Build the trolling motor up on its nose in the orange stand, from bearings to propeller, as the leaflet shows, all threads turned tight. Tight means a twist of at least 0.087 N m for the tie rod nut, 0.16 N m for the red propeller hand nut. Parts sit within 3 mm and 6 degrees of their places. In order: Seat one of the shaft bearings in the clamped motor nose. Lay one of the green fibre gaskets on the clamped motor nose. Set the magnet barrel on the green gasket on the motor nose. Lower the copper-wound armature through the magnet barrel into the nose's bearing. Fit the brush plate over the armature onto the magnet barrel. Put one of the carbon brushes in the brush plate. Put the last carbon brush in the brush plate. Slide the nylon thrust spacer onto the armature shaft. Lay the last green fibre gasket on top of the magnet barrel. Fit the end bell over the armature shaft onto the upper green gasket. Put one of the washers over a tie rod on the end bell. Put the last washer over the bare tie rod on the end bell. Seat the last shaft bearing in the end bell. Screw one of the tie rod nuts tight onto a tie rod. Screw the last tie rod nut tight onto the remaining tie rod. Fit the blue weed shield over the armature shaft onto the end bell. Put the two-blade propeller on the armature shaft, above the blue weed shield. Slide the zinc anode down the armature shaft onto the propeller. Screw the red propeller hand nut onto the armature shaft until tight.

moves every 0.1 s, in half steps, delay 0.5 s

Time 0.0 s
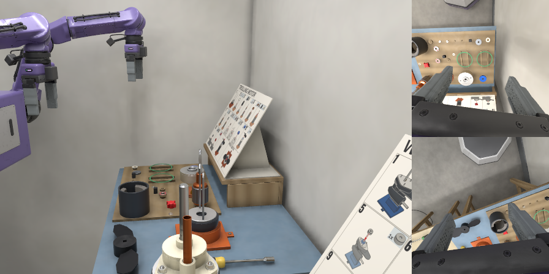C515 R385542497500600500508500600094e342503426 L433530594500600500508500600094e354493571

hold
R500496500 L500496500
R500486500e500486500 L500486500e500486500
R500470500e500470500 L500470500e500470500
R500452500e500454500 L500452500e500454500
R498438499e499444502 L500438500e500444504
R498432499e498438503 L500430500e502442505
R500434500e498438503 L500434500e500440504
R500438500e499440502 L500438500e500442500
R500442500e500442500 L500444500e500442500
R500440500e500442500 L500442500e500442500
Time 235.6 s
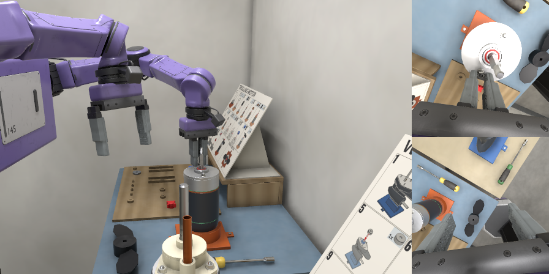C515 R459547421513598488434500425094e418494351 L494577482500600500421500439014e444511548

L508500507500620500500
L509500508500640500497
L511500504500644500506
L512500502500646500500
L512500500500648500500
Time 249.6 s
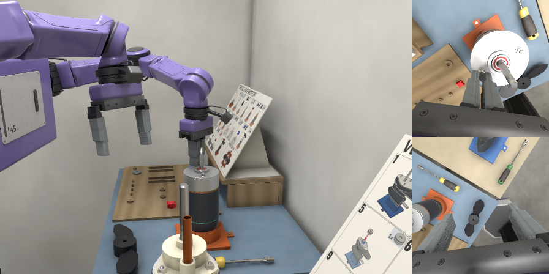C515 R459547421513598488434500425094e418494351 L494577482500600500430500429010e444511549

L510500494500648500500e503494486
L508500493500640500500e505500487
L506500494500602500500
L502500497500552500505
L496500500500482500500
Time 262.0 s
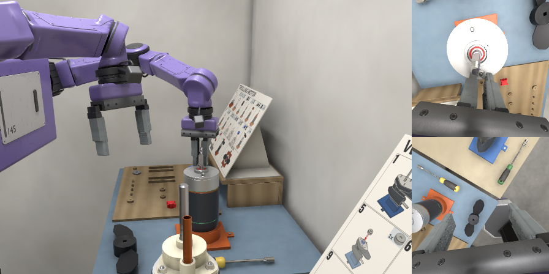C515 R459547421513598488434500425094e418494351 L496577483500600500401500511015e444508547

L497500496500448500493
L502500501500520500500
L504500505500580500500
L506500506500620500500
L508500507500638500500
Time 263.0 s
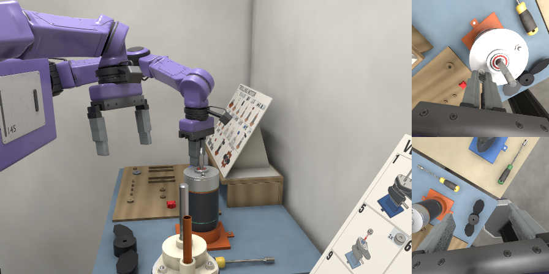C515 R459547421513598488434500425094e418494351 L494577482500600500430500429010e444511548

L508500493498640499500
L506500494498602499500
L502500497500552500505
L497500501500480500500
L494500503500420500500
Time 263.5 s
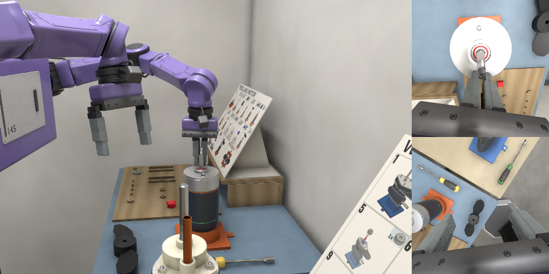C515 R459547421513598488434500425094e418494351 L497577483499600500402499519010e444508547

L491500504500380500500e497510514
L488500505500362500500e498516515
L487500502500356500500
L487500502500354500500
L488498498500352500500
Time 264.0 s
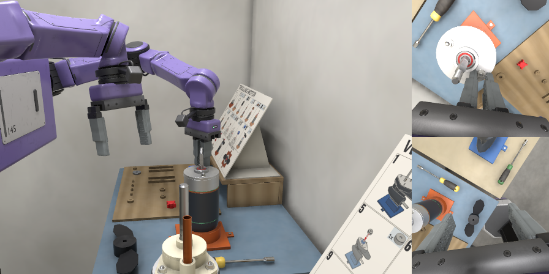C515 R459547421513598488434500425094e418494351 L498578482500600500426500568015e444507545

L489498496500352500500
L489500491500352500500
L492500491500360500500
L494500494500396500500
L497500496500448500493
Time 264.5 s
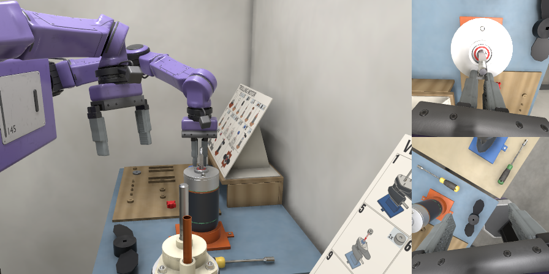C515 R459547421513598488434500425094e418494351 L495578483500600500402500482015e444510548

L501500503500520500500
L504500505500580500500
L506500506500620500500
L508500507500638500500
L510500506500646500500
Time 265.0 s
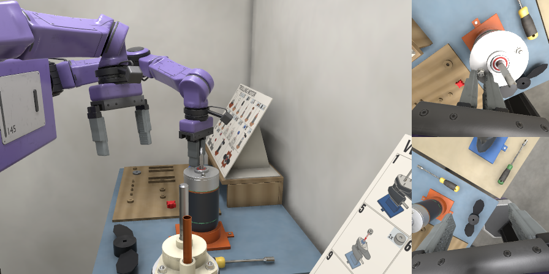C515 R459547421513598488434500425094e418494351 L494577482500600500453500412015e444511549

L512500502500648500500
L512500500500648500500
L511500497500648500500
L510500494500648500500
L508500493500640500500
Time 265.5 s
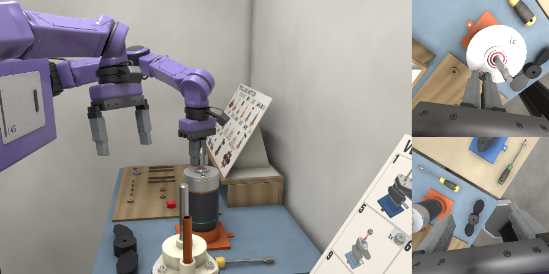C515 R459547421513598488434500425094e418494351 L495577483500600500418500443010e444510548

L506500494500602500500
L502500497500552500505
L497500501500480500500
L494500503500420500500e499512511
L491500504500380500500
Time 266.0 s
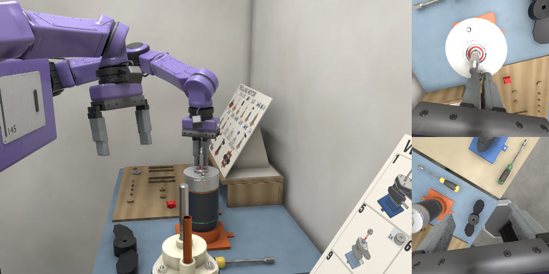C515 R460547421513598488434500425094e418494351 L497577483500600500408500539009e444507546

L488500505500362500500
L487500502500356500500
L486500501500354500500
L488498498500352500500
L489498496501352498500
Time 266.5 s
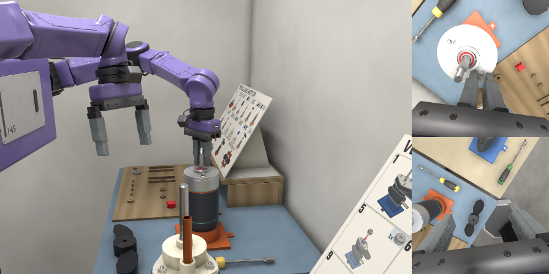C515 R459547421513598488434500425094e418494351 L497577483500600500417499556015e444508546

L490500494501352498500
L492500491500360500500
L495500493500396500500
L496500495
hold
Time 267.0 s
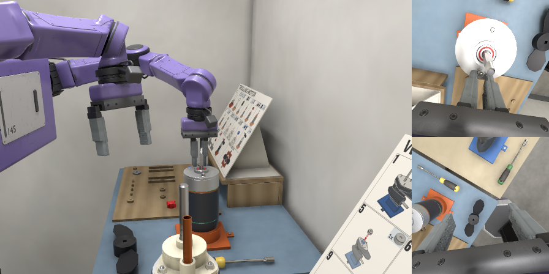C515 R459547421513598488434500425094e418494351 L495577483499600500407499463015e444510548

hold
L500500500500498500500
hold
hold
L503500504500544500494
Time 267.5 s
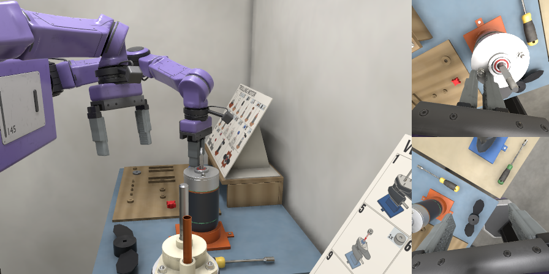C515 R459547421513598488434500425094e418494351 L494577482500600500455500411014e444511548

L506500506500588500500
L508500507500626500500
L508500507500642500500
L510500506500646500500
L512500502500648500497
L512500500500646500500
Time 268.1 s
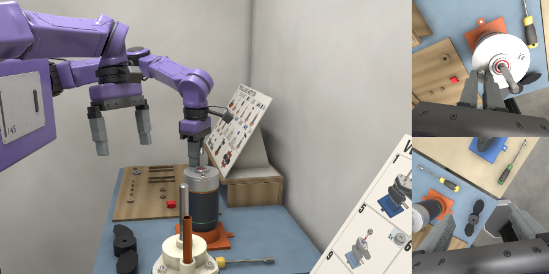C515 R459547421513598488434500425094e418494351 L494578482500600500450500413010e444510548

L511498497500648500500
L510498494500648500500
L508498493500640500500
L506498494500602500500
L502498497500552500505
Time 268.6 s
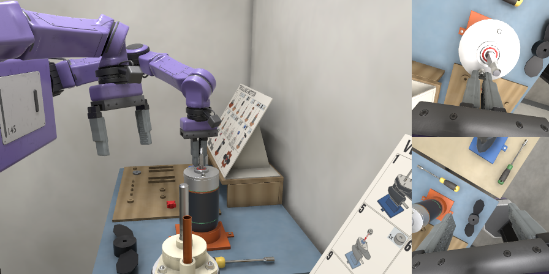C515 R459547421513598488434500425094e418494351 L496578483500600500401500490009e444508547

L497498501500480500500e502512505
L494498503500422500500
L490500506500380500500
L490502506498362499500
L487502502500354500500
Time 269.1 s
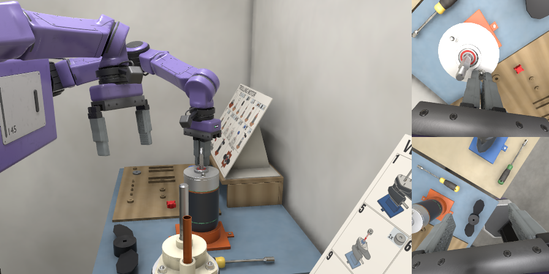C515 R460547421513598488434500425094e418494351 L498578483500600500426500568009e444507545

L487500499500352500500
L486498497500352500500
L489500496500352500500
L490500494500354500500
L491500492500360500500
